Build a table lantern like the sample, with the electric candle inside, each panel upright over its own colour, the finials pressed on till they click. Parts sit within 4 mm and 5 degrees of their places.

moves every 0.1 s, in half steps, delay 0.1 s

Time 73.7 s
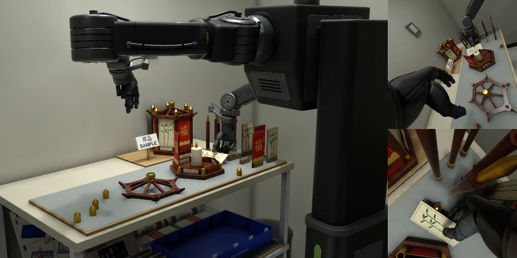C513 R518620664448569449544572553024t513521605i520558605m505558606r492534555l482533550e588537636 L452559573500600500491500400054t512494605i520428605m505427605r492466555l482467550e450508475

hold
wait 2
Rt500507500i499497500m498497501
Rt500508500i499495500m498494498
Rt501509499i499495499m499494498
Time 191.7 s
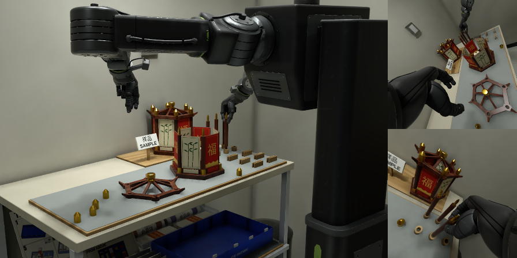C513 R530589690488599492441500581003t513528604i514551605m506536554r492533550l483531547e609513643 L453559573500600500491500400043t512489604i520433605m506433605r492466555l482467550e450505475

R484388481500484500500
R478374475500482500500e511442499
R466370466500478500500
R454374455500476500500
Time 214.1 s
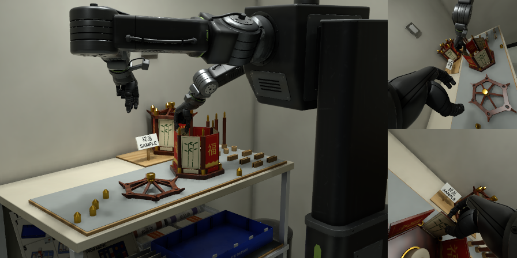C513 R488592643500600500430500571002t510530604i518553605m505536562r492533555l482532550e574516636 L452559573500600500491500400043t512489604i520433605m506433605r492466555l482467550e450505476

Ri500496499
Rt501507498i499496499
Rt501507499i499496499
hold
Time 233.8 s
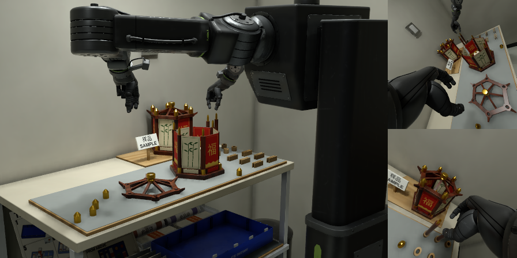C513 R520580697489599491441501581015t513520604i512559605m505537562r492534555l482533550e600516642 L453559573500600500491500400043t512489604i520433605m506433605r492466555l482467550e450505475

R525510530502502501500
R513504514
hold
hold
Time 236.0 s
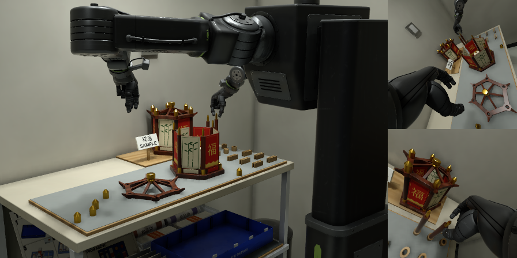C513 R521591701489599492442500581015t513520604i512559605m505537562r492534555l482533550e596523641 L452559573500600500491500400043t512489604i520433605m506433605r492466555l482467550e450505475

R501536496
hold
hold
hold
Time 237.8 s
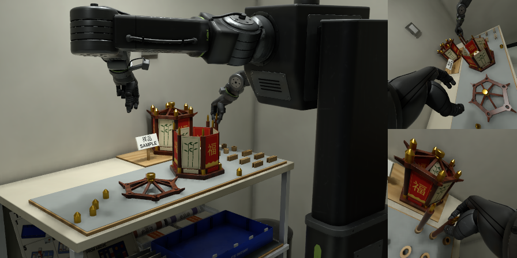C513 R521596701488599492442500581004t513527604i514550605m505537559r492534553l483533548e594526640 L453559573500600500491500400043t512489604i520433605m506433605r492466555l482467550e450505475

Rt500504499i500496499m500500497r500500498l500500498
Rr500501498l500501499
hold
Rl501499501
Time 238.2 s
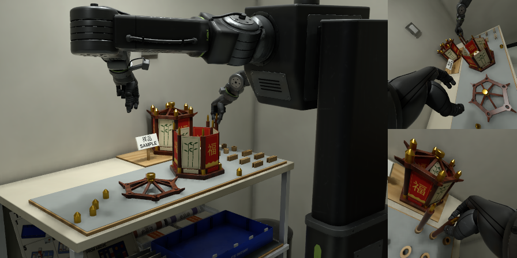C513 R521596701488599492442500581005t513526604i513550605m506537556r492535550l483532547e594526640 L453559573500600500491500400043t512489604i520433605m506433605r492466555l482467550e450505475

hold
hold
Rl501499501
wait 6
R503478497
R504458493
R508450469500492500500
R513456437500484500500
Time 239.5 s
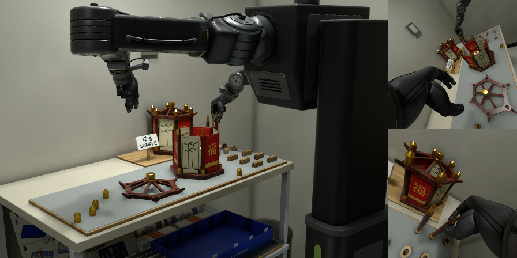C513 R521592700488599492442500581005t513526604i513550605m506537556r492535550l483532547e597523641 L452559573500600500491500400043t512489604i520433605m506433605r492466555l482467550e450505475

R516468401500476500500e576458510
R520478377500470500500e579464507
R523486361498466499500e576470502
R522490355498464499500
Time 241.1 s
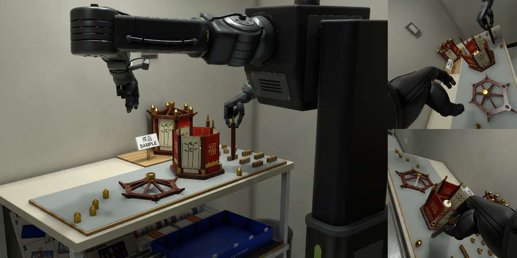C513 R532584624496599488404500527005t513526604i513550605m506537556r492535550l483532547e625516640 L453559573500600500491500400043t512489604i520433605m506433605r492466555l482467550e450505476

hold
hold
hold
R502498499
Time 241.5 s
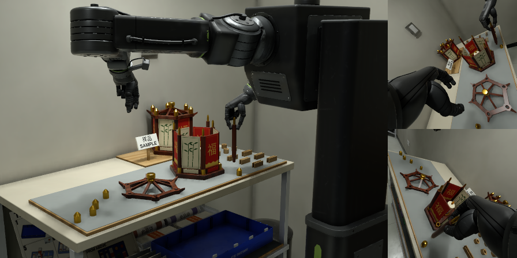C513 R532585622496599487404500526005t513526604i513550605m506537556r492535550l483532547e625516640 L453559573500600500491500400043t512489604i520433605m506433605r492466555l482467550e450505476

hold
hold
R492500500
R479500503501500502500
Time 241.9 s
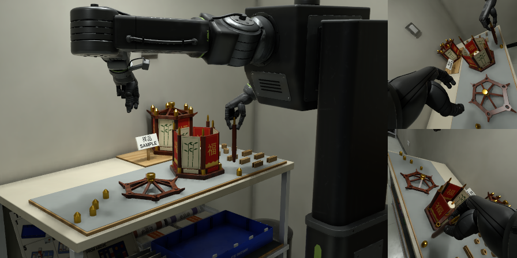C513 R531585622496599486404500526005t513526604i513550605m506537556r492535550l483532547e625516640 L453559573500600500491500400043t512489604i520433605m506433605r492466555l482467550e450505476

R463502507
R454504508
R454504510
R460504510
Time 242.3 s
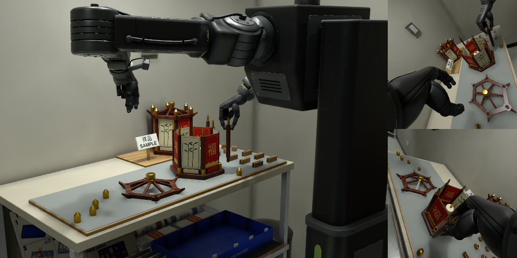C513 R525585624495599487403499526005t513526604i513550605m506537556r492535550l483532547e618517642 L452559573500600500491500400043t512489604i520433605m506433605r492466555l482467550e450505476

R469504506
R481504503
R489504501
R496504501
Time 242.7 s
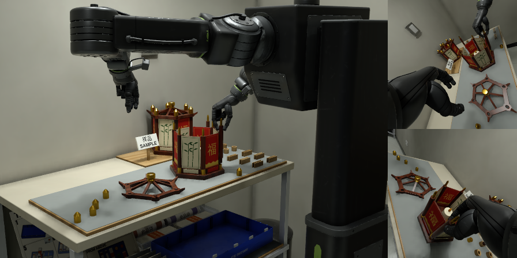C513 R520586625495599487404499526005t513526604i513550605m506537556r492535550l483532547e614518642 L452559573500600500491500400043t512489604i520433605m506433605r492466555l482467550e450505476

R500506500
R502510501
R502514499
R502518499
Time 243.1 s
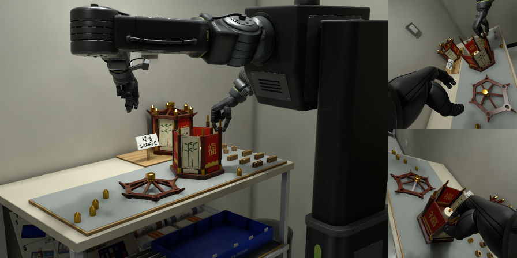C513 R520588625495599487404499526005t513526604i513550605m506537556r492535550l483532547e614519642 L452559573500600500491500400043t512489604i520433605m506433605r492466555l482467550e450505476

R502518499e490506499
R502518499
R502514499
R502510499
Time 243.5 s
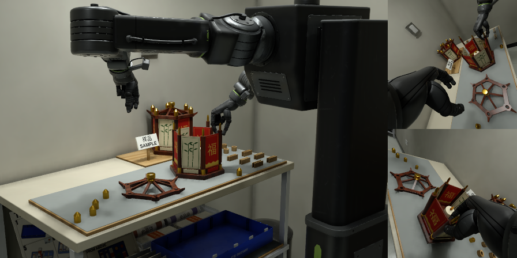C513 R520591625495599487404499526005t513526604i513550605m506537556r492535550l483532547e613520642 L452559573500600500491500400043t512489604i520433605m506433605r492466555l482467550e450505476

hold
hold
hold
Rt500503499i500497499l500499501
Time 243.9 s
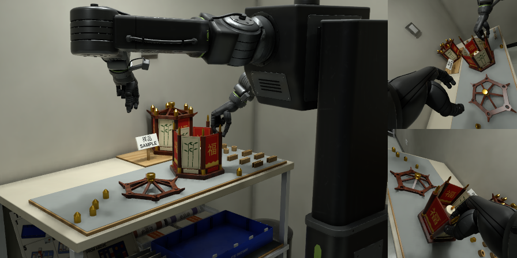C513 R520592625495599487404499526005t513526604i513550605m506537556r492535550l483532547e613521642 L453559573500600500491500400043t512489604i520433605m506433605r492466555l482467550e450505476

Rt500501500i500499500l500500501
Rt500499500i500501500l500501500
Rt500499500i500501500l500501499
Rt500498500i500502500
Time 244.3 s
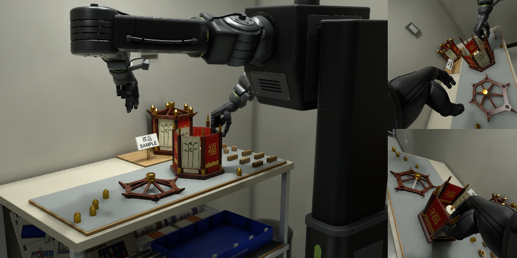C513 R520592625495599487404499526007t512525604i513551605m506537556r492535550l483532547e613521642 L452559573500600500491500400043t512489604i520433605m506433605r492466555l482467550e450505476

Rt500498500i500503500
Rt500495500i499507500m500500501r500500501l500500501
Rt500497500m500500502
Rt500498500r500500503l500501502
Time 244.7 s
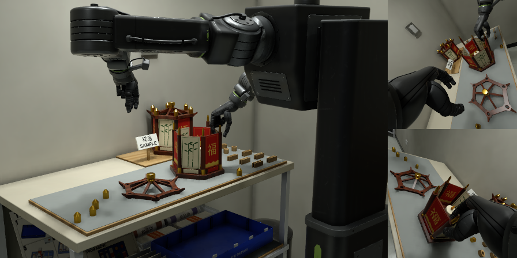C513 R520592625495599487404499526013t512521604i512557605m506537557r492535550l482532547e613521642 L452559573500600500491500400043t512489604i520433605m506433605r492466555l482467550e450505476

Rt500499500i500501500m500500502l500501502
Rm500500502
Rr500500502l500500501
R502496499m500500502
R502480499
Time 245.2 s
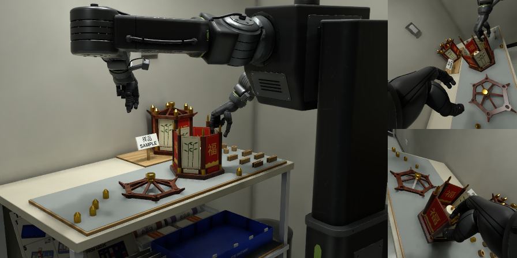C513 R520591625495599487404499526015t512520604i513558606m506537559r492535554l482533550e613521642 L452559573500600500491500400043t512489604i520433605m506433605r492466555l482467550e450505476

R502460501m500500502r500499501
R502440507
R502432517500504500500m500500502
R498436547500514500500r500500501
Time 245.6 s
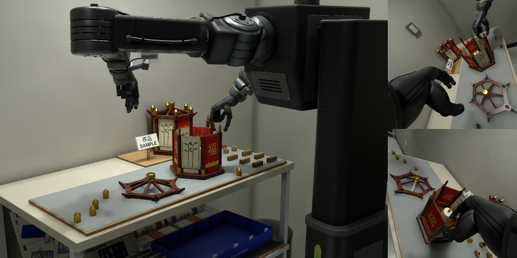C513 R520584626495599487404498527015t512520604i513558606m506537561r492534555l482532550e614516642 L452559573500600500491500400043t512489604i520433605m506433605r492466555l482467550e450505476

R493448579500524500500
R492462608500532500500e498472501
R492472624501536498500
R490480632501540498500
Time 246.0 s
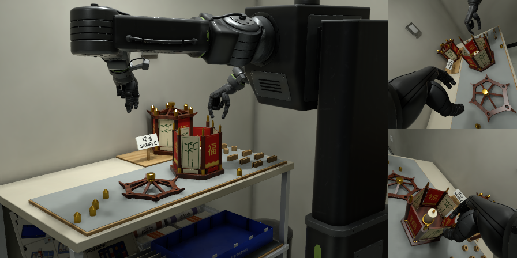C513 R518576644493599488410499544015t512520604i513558606m506537562r492534556l482532550e615511642 L453559573500600500491500400043t512489604i520433605m506433605r492466555l482467550e450505476

R489486634500542500500
R489494634500542500500
R491500634500542500500e462502502
R491506634502542501500
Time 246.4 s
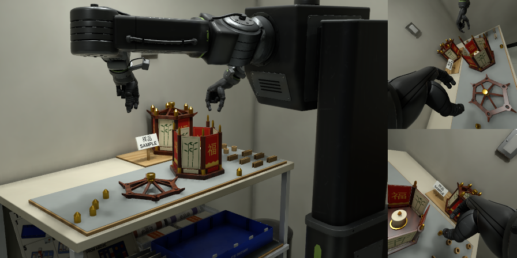C513 R516575663491599488421500561015t512520604i513558606m506537562r492534556l482532550e611511643 L453559573500600500491500400043t512489604i520433605m506433605r492466555l482467550e450505476

R489510634502540501500
R489514627502538501500
R492518616502534501500
R495524588502528501500
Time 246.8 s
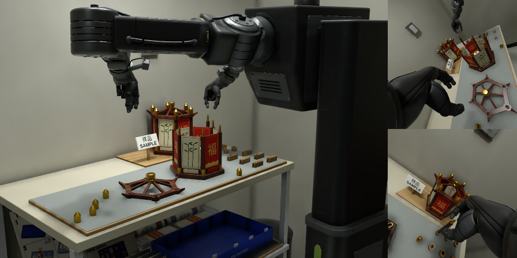C513 R514577684489599490435501576015t512520604i513558606m506537562r492534556l482532550e602514643 L452559573500600500491500400043t512489604i520433605m506433605r492466555l482467550e450506475

R497528557502518499500
R499522529502510501500
R501514511
R502506501502502501500
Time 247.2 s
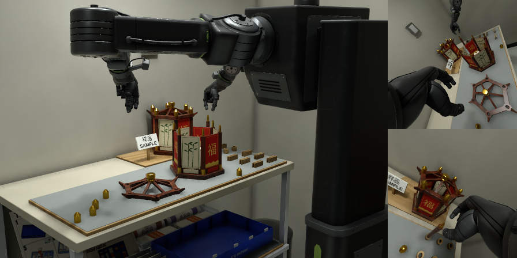C513 R514581692489599491441501581015t512520604i513558606m506537562r492534556l482532550e597517642 L452559573500600500491500400043t512489604i520433605m506433605r492466555l482467550e450506475

hold
hold
R502498499
hold
hold
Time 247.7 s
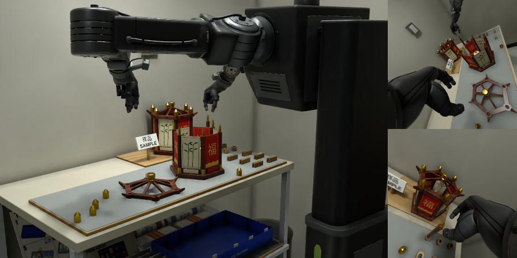C513 R514581692489599492442500581015t512520604i513558606m506537562r492534556l482532550e597517642 L452559573500600500491500400043t512489604i520433605m506433605r492466555l482467550e450506475

R498518499
R494538500
R494554500e469528492
R494560498
R499556498
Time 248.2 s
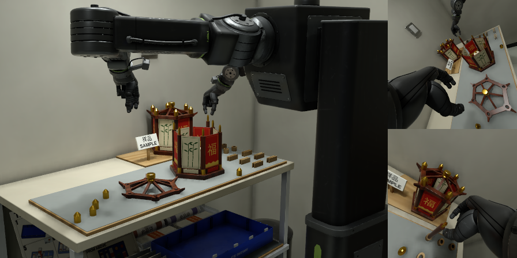C513 R513587692489599491442500581015t512520604i513558606m506537562r492534556l482532550e593521641 L453559573500600500491500400043t512489604i520433605m506433605r492466555l482467550e450505475

R501552496
R502534499
hold
hold
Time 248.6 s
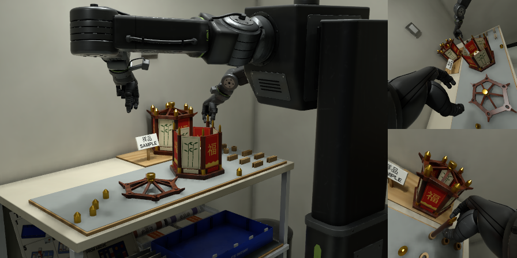C513 R512595692489599492442500581015t512520604i513558606m506537562r492534556l482532550e591525640 L452559573500600500491500400043t512489604i520433605m506433605r492466555l482467550e450505475

hold
R503500497
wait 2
Rt500504500i500494500
hold
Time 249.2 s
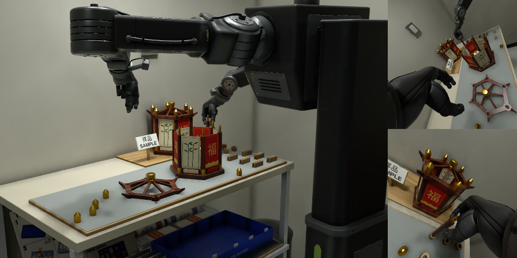C513 R512596692489599492442500581013t512521604i513557606m506537562r492534556l482532550e591525640 L452559573500600500491500400043t512489604i520433605m506433605r492466555l482467550e450505475

Rt500504500i500494500
Rt500504500i501494500
Ri501494500
Rt500504500i501494500
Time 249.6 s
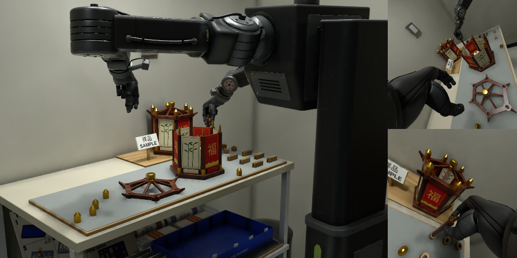C513 R512596692489599492442500581006t512525605i513550606m506537562r492534556l482532550e591525640 L452559573500600500491500400043t512489604i520433605m506433605r492466555l482467550e450505475

Rt501503499i501495498
Rt501508498i501492497m500500498r500500498l500501499
Rt502512496i502488495m500500497l501500498
Rt501512496i502489496r500500497l501500498
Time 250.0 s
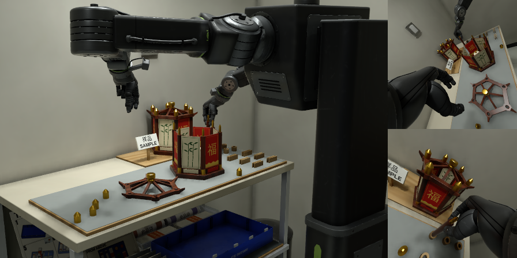C513 R512596692489599492442500581005t513526604i513549606m506537561r492534554l482533549e591525640 L452559573500600500491500400043t512489604i520433605m506433605r492466555l482467550e450505475

Rt501513496i502488495m500500497l501500498
Rr500500498l500500498
Rm500500497r500500498l500500498
hold
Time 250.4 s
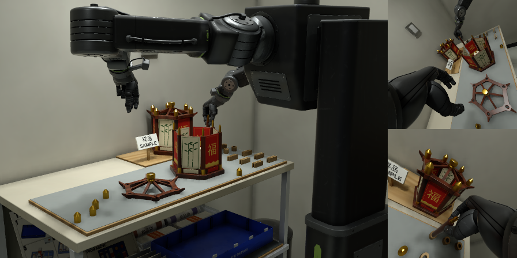C513 R512596692489599492442500581004t512526604i513548605m506537557r492534551l482533546e591525640 L452559573500600500491500400043t512489604i520433605m506433605r492466555l482467550e450505475

Ri502488496m500500497r500500498l500500498
hold
Rm500500498r500500498l501500501
hold
hold
Rl501499501
hold
Rl501499501
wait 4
R502480499
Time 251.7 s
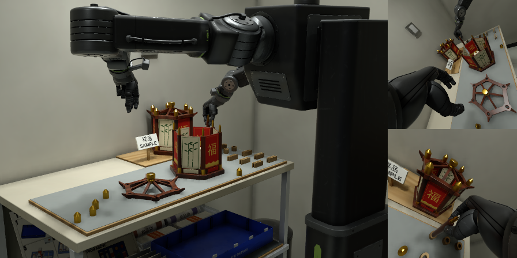C513 R512596692489599492442500581004t512526604i513549606m506537554r492534549l484532547e591525640 L452559573500600500491500400043t512489604i520433605m506433605r492466555l482467550e450505475

R503458497
R505436491500504500500
R508428477500508500500
R517442444500514500500
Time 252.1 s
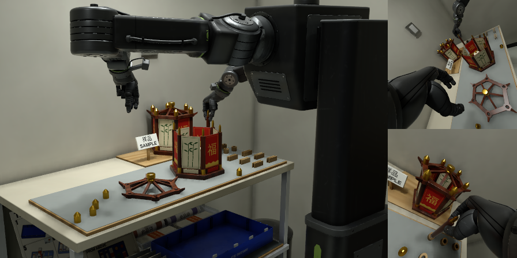C513 R512588691489599492443500582004t512526604i513549606m506537554r492534549l484532547e594520641 L452559573500600500491500400043t512489604i520433605m506433605r492466555l482467550e450505475

R522462409500522500500e549460511
R517480380500526500500e540468506
R504490371500530500500
R467496382500530500500
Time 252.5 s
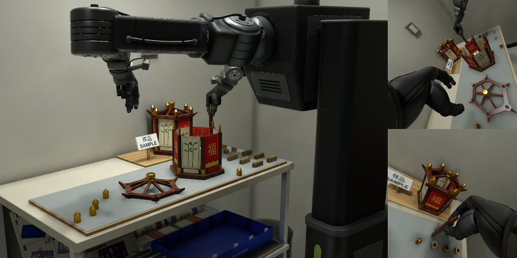C513 R515583675488599494455500589004t512526604i513549606m506537554r492534549l484532547e602514643 L453559573500600500491500400043t512489604i520433605m506433605r492466555l482467550e450505475

R434500399498530499500
R409500422498528499500e393514482
R401502443498526499500e385514473
R416504459500518500500e404512472
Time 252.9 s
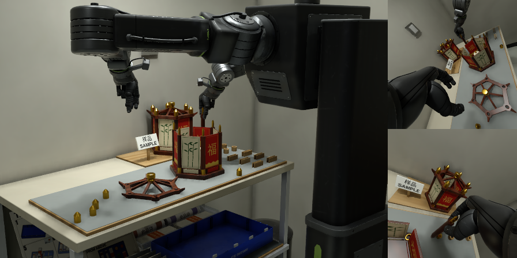C513 R502583661487599496470500595004t512526604i513549606m506537554r492534549l484532547e588516640 L452559573500600500491500400043t512489604i520433605m506433605r492466555l482467550e450506476

R437506473e428514475
R465506482501506502500e453510483
R486504492
hold
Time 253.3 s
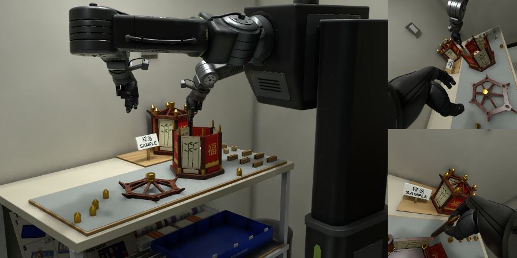C513 R494585658487599496475500597004t512526604i513549606m506537554r492534549l484532547e579518637 L452559572500600500491500400043t512489604i520433605m506433605r492466555l482467550e450505475

R502498499500500500500
R502498499
hold
hold
R506500493
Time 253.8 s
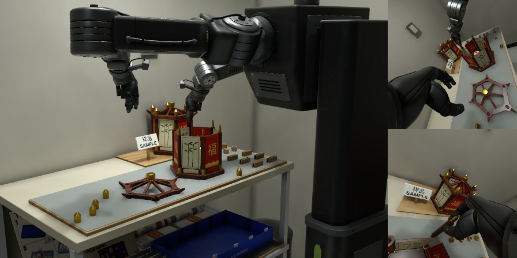C513 R493585658487599496475500597004t512526604i513549606m506537554r492534549l484532547e578518637 L452559573500600500491501400043t512489604i520433605m506433605r492466555l482467550e450506475

R507500488499500502500
R508502479
R509502475
R509504473
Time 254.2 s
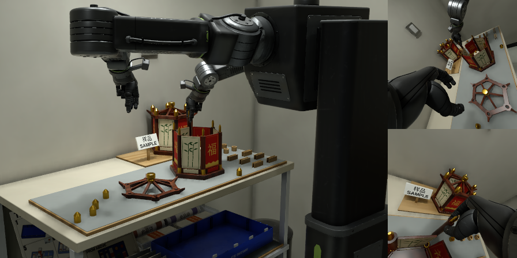C513 R494585656486599496475500597004t512526604i513549606m506537554r492534549l484532547e579518638 L452559573500600500491500400043t512489604i520433605m506433605r492466555l482467550e450506475

R508504477
R507504481
R506504487
R504504493
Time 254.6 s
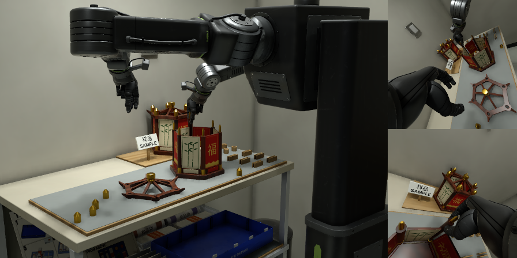C513 R495586652486599496475500597004t512526604i513549606m506537554r492534549l484532547e580518638 L452559573500600500491501400043t512489604i520433605m506433605r492466555l482467550e450506475

R503504497
R502506499
R504510499
R504514499
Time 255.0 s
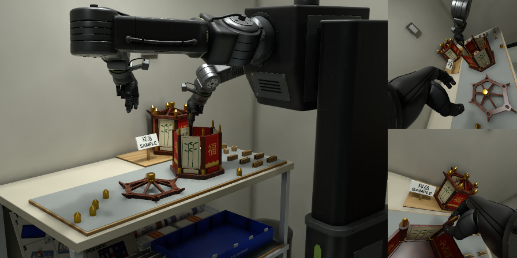C513 R495587652486599496475500597004t512526604i513549606m506537554r492534549l484532547e579519637 L452559573500600500491500400043t512489604i520433605m506433605r492466555l482467550e450506475

R504518499
R502518499
R502518499
R502514499
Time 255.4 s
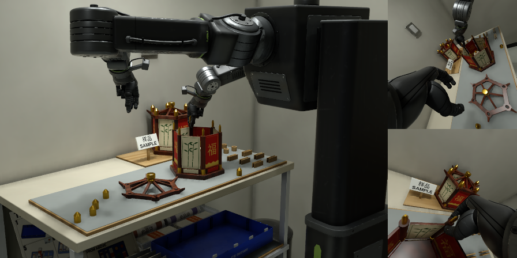C513 R495590651486599496475500597004t512526604i513549606m506537554r492534549l484532547e579521637 L452559573500600500491500400043t512489604i520433605m506433605r492466555l482467550e450506475

hold
hold
hold
hold
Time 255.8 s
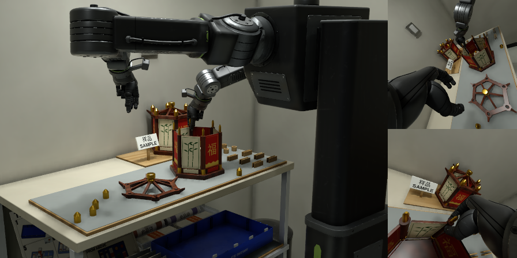C513 R495591651486599496475500597004t512526604i513549606m506537554r492534549l484532547e579522637 L452559573500600500491500400043t512489604i520433605m506433605r492466555l482467550e450506475

hold
hold
R504500501
hold
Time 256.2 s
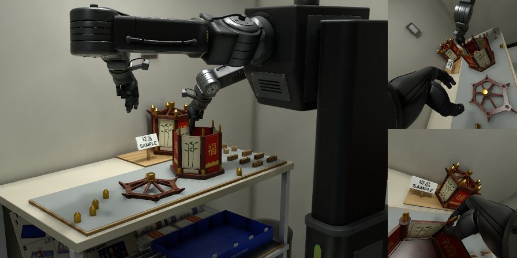C513 R495591651486599496475500597004t512526604i513549606m506537554r492534549l484532547e579522637 L452559573500600500491500400043t512489604i520433605m506433605r492466555l482467550e450506475

hold
Rt501506498i501494498l500500501 L506508502500506500500
Rt499500500i500499500l500500501 L509520505500514500500
Rt500499500i500501500l500500499 L512536509500524500500
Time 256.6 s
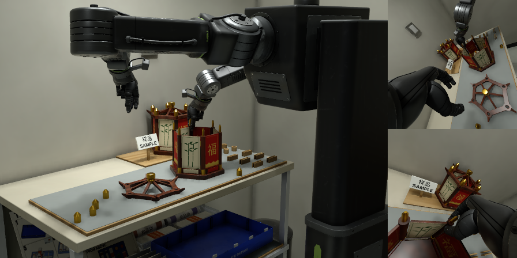C513 R495592652486599496475500597005t512525604i513549606m506537554r492534549l483531547e579522637 L453560573500600500488500401043t512489604i520433605m506433605r492466555l482467550e449506476

R502496501t500499500i500502500l500500499 L517548513499532502500
R502478501t501498500i500502500 L519558515499540502500
R504458501t500497500i499503500 L521562516500544500500
R510440503500498500500t500492500i499510500m500499502r500500502l500500501e512462509 L521562516500546500500
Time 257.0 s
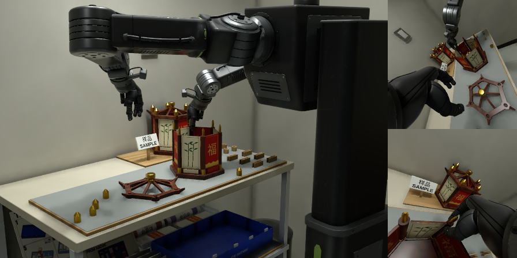C513 R495589652486599496475500597009t512523604i513552606m506537554r492534549l483531546e579521637 L455569575500600500468500405043t512489604i520433605m506433605r492466555l482467550e447506482

R517434505500494500500t500492500i499511499m500500504r500500503 L521560516502546501500
R532440511502484499500t500495500r500499503l500500501 L521558514502546501500
R547452517502472499500i500504500m499500505l500500501 L519554513502546501500
R562464525503460497500m499500505r499500502 L517552513500546500500
